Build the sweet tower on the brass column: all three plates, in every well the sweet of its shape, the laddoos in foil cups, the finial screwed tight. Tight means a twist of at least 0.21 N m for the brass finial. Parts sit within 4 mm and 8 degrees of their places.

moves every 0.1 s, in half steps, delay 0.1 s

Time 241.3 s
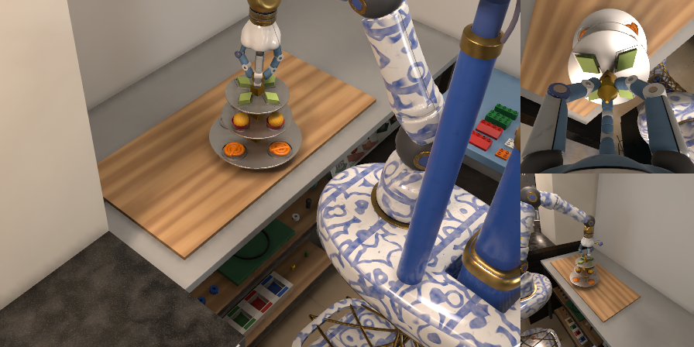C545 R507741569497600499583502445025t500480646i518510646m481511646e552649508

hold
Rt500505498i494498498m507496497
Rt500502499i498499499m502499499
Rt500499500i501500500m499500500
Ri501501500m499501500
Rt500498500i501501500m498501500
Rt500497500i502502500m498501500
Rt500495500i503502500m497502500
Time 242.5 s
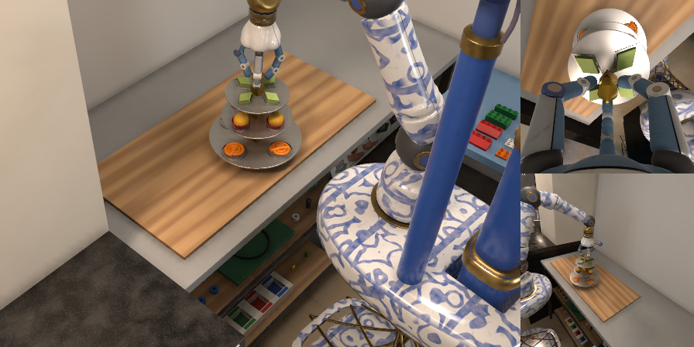C545 R507742569497600499584501446036t500474646i522513646m477514647e552649508

R500498500500396500500
R500500500500392500500t500499501
R500500500500392500500
R500498500500392500500
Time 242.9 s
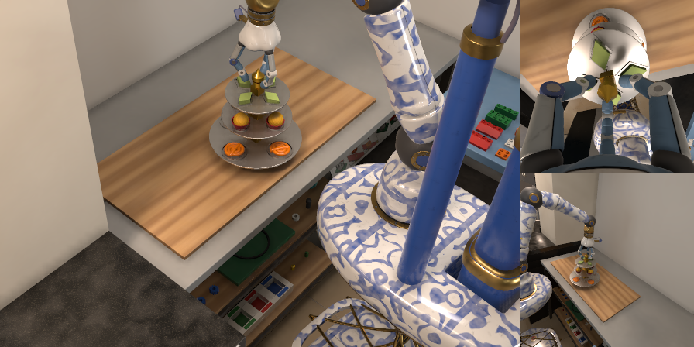C545 R507742569499600497599501515039t500473646i524514646m476514647e553649511

R500498500500392500500
R500500500498392501500
R500500500498392501500
R500500500500392500500
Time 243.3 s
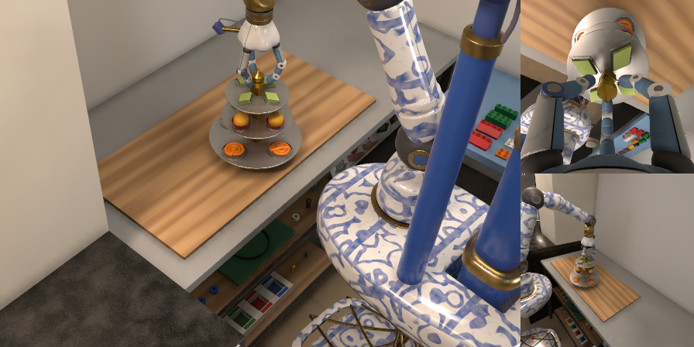C545 R507741569502600497556501583039t500472647i524514646m476514647e555649514

R500500500500392500500
R500500500500392500500
R500500500500392500500
R502500499500392500500
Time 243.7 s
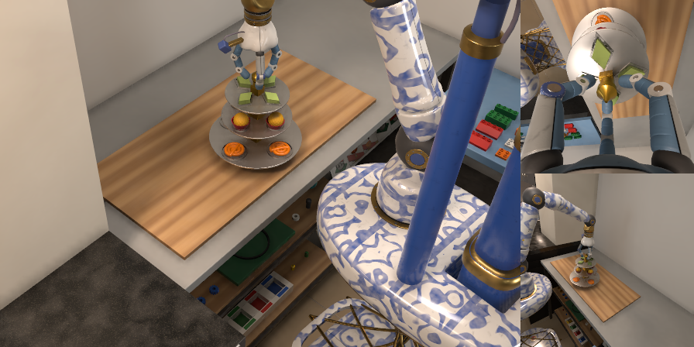C545 R507741569504600499478502597039t500472647i524514646m476514647e557648515

R502498499498394501500
R500498500498392501500
R500500500500392500500
R500500500500392500500
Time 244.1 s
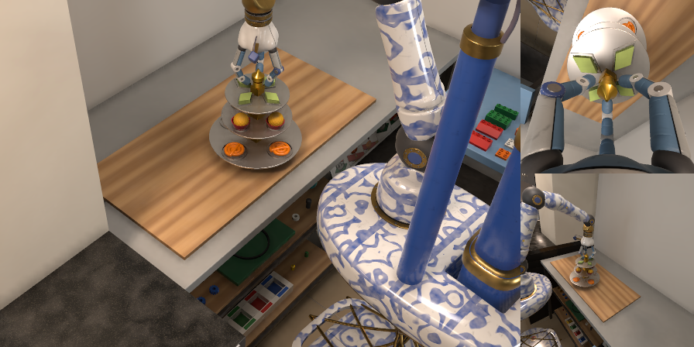C545 R507741569503600501413502550039t500472647i524514646m476514647e559648517

R500500500500392500500
R500500500500392500500
R502498499501392502500
R503498501501392502500
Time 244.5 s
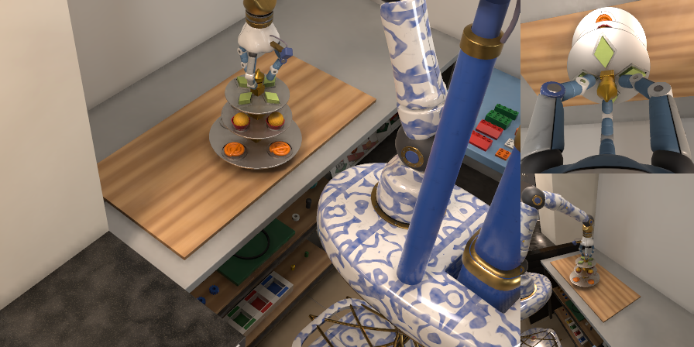C545 R506742569502600503405502470039t500472647i524514646m476514647e562647518

R501500502500392500500e504500500
R500500500500400500500
R499500498500438500500
hold
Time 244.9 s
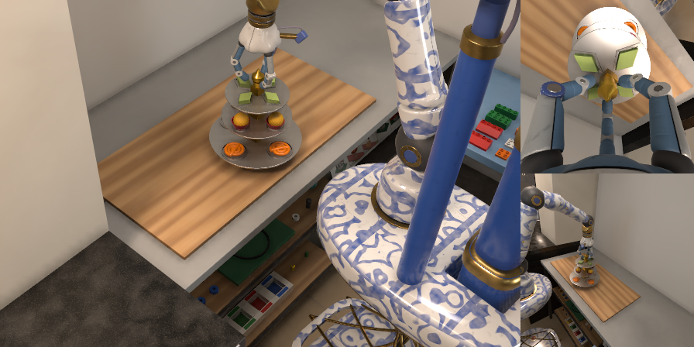C545 R506741569499600502455502411039t500472647i524514646m476514647e563647518

hold
R500500500500500500500
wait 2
Rt500504500i499499501m502499500
Rt500506500i494496501m504497500
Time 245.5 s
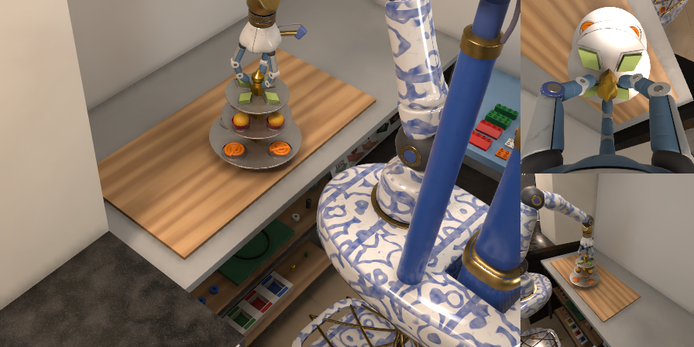C545 R507742569499600502464502407039t500472647i524514646m476514647e564647518

Rt500506500i496498500
Rt500506500i495497500m504497500
Ri496498500m505498500
R500498500500508500500t500502499i497498499m502499499
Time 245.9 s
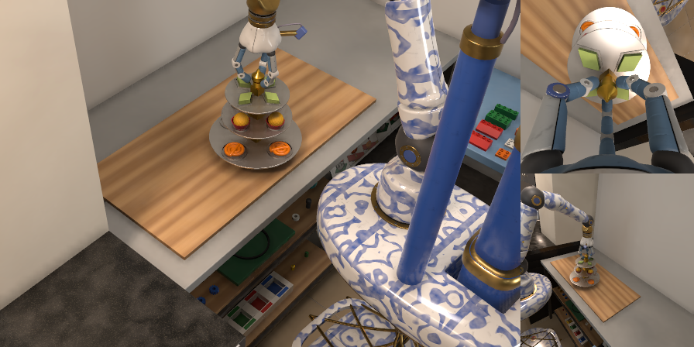C545 R507742569499600502463502407029t500478647i520511647m480511647e564647518

R500500500500546500500t500505497i493496496m505497497
R500500500500588500500t500506497m506496497
R500500500500608500500i492497496m506496497
R498498501500614500500i491497496m506496497
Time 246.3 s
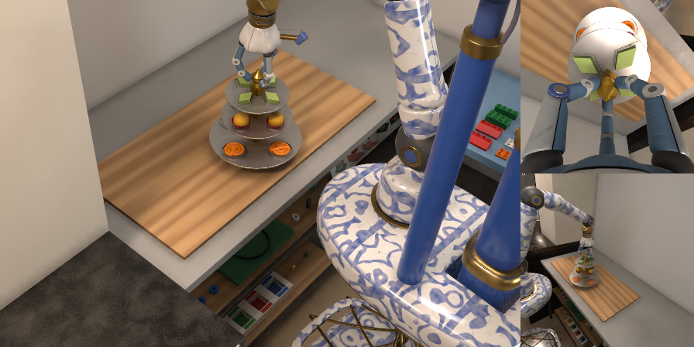C545 R507742569499600503434502425026t500480646i519510646m482511646e563647518

R498498501499612498500t500507497i490496496m507495496
R498500501500612500500
R498498501500612500500i489496496m507495497
R500498500500612500500
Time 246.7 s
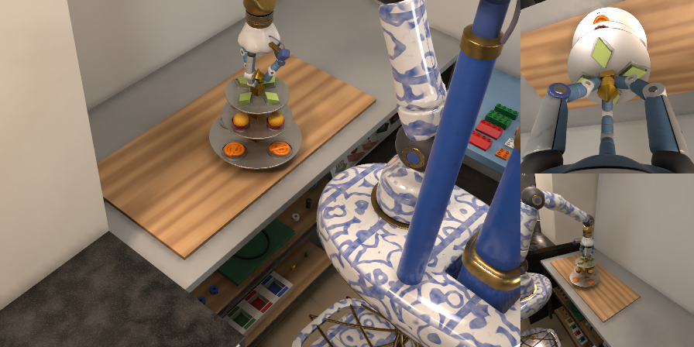C545 R507742569502600503400502500025t500480646i519510646m482510645e560647517

R498500501500612500500
R498498501500612500500
R499498503500612500500
R500500500500612500500
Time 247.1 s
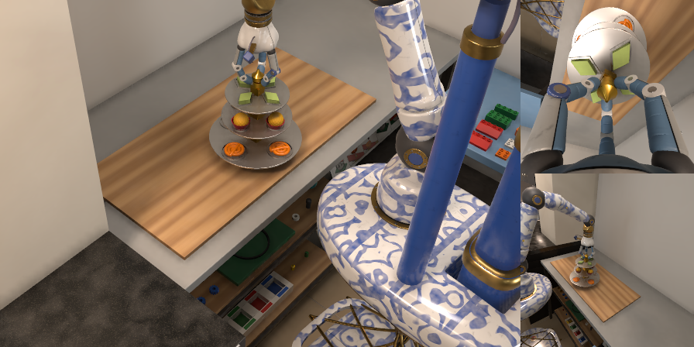C545 R507742569504600500434502575025t500480646i518510646m482510646e558648516

R500500500500612500500
R501500502500612500500
R501500502500612500500
R501500502500612500500
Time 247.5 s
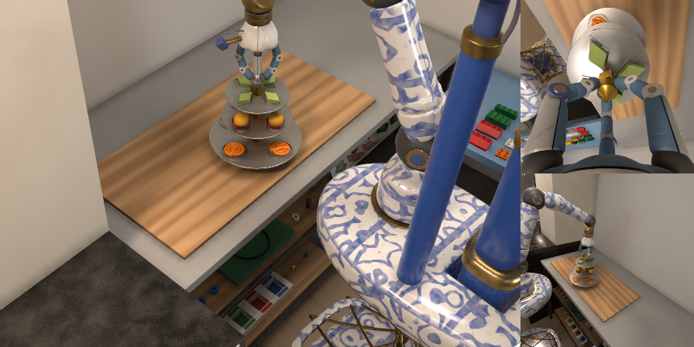C545 R507742569503600498513502599025t500480646i518510646m481510646e556649515

R500500500500612500500e488502486
R500500500500604500500
R500500500500564500500
R500498500500522500500
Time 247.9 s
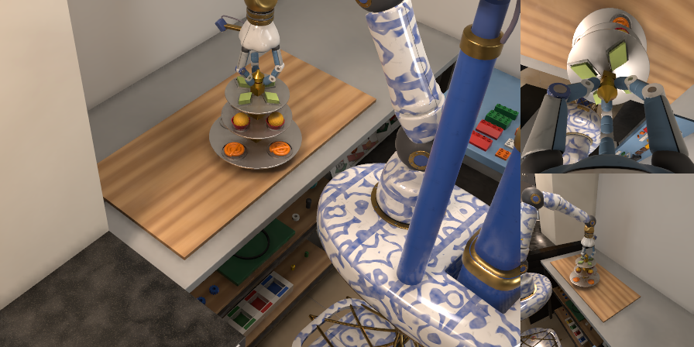C545 R507742569500600497582502557025t500480646i518510646m482510646e554649512

Rt500504498i493498497m505496498
hold
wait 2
Rt500510496i486494493m512492494
Rt500518491i477488486m521487487
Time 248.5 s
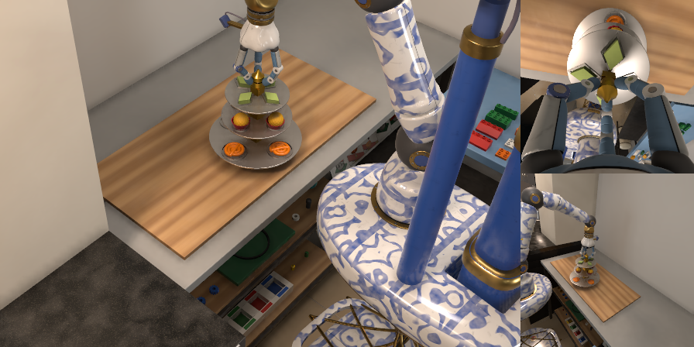C545 R507742569500600497587502549026t500480646i518510646m481510646e554649512

Rt500523488i472485481m527484482
Rm527484482
Rt500525486i469483477m530483478
R501498502t500527483i466481473m533481474
Rt500526484i467481474m532481475
R501498502500506500500t500521489i473485482m526485483
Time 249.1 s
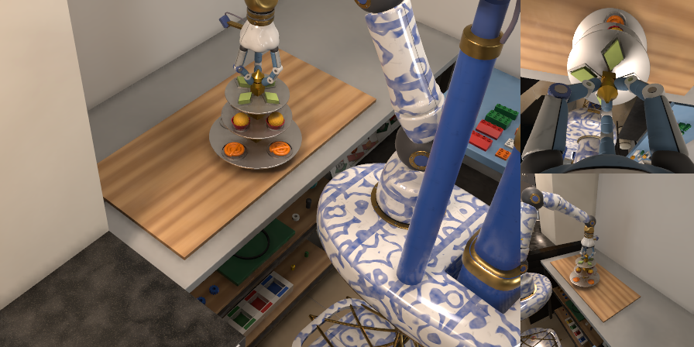C545 R506742569500600497587502549023t500481646i517510646m482509645e554649512

R501498502500538500500t500524487i470483478m530483479
R501498502500572500500t500527484i466481474m533481475
R500498500500588500500t500530481i464479469m536480470
R502498499500584500500
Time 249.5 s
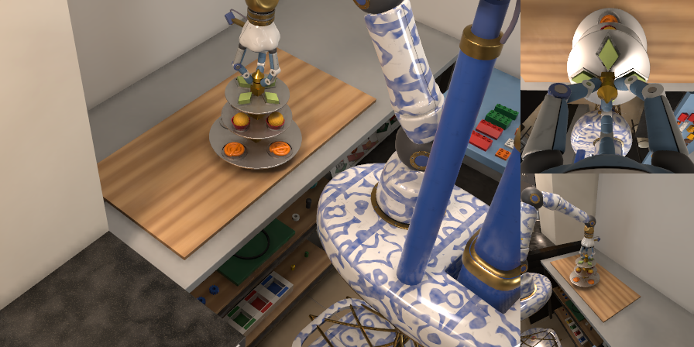C545 R506742569499600497597502524023t500481646i517510645m482509645e553649511

R502498499499552498500t500527484i466480473m534480474
Rt500522488i470485480m527483481
R501498502500504500500t500525485i466485475m529480477
Rt500528482i462483471m532478473
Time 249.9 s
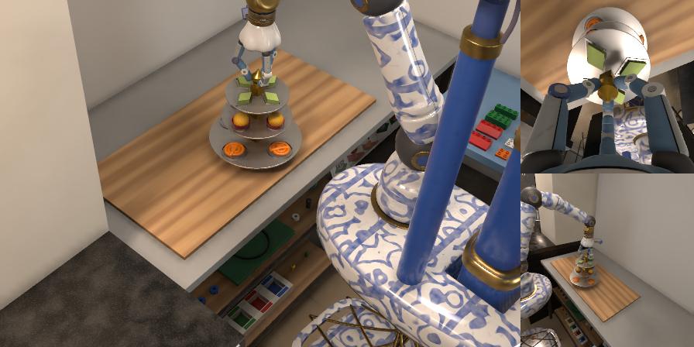C545 R507742569498600497599501484023t500481646i519508646m484511645e553649510

Rt500530481i461483469m533477471
R501498502500504500500m533476471
R501498502500530500500t500529482
R501498502500554500500
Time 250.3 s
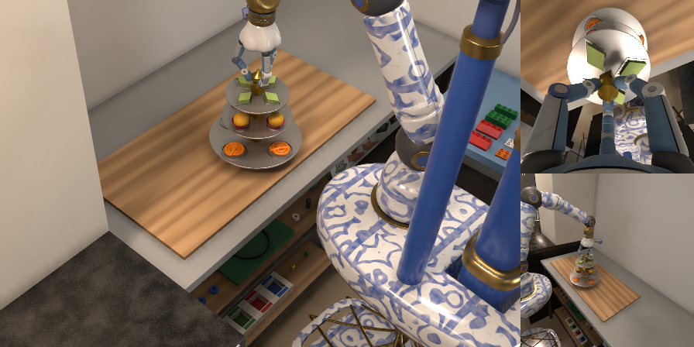C545 R506742569498600498598502482023t500482645i518508645m484511645e553649510

R503498501500542500500
hold
R501498502i459485469m531474472
hold
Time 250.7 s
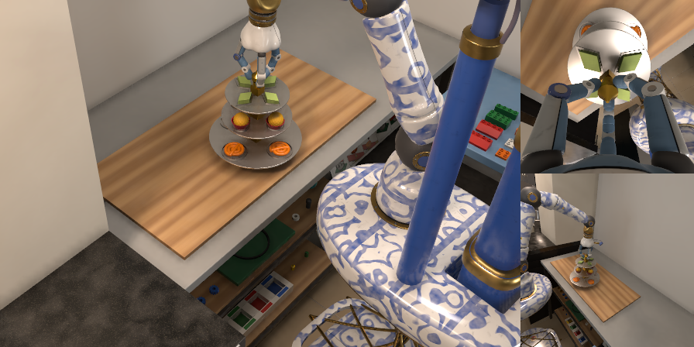C545 R506742569497600498591502458023t500482645i519507645m485512645e552649509

R501498502500502500500t500523487i469486479m526481480
Rt500508497i487496495m509492495
Rt500499500i500500501m500500501
Rt500499500i501501500m499500500
Rt500498500m499500500
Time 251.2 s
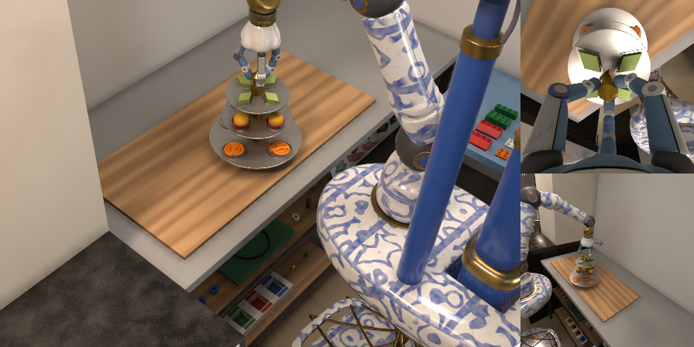C545 R507742569497600498590502457025t500480646i520507646m484513646e552649509

R500500500t500498499i502501499m499500499
Rt500495500i504503500m496501500
Rt500494500i504505500m494501500
Rt500495501i502505501m494500501
